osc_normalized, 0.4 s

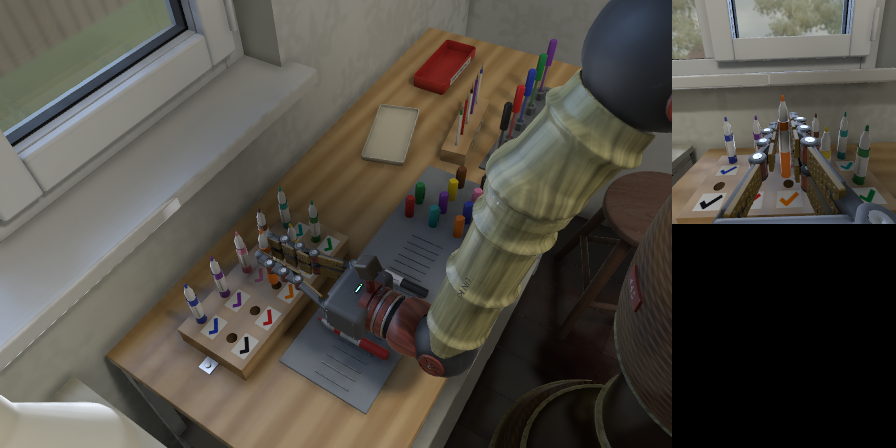R 699 34 132, 93 -35 -1, -35 -93 1, 14. Camera 463 476 755, 19 -63 -76, -97 -23 -6

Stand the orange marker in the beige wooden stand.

[-0.003, 0.000, -0.035, -0.001, -0.008, 0.003, 0.99]
